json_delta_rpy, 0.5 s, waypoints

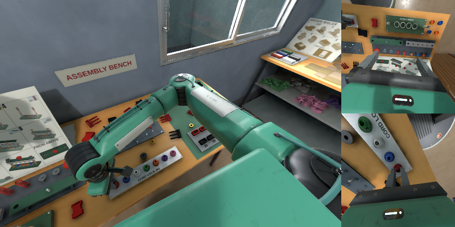R 337 105 40, 0 -1 -100, -95 32 0, 15. L 386 402 286, -1 0 -100, 0 100 0, 110. Base. Camera 126 -31 570, 61 -29 -74, -42 -91 0

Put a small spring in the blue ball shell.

{"right": {"position": {"x": 6.0, "y": -1.3, "z": 14.4}, "rotation": {"roll": 0.0, "pitch": 0.0, "yaw": 0.5}}, "left": {"position": {"x": 0.1, "y": 0.0, "z": 0.0}, "rotation": {"roll": 0.1, "pitch": 0.0, "yaw": 0.0}}}
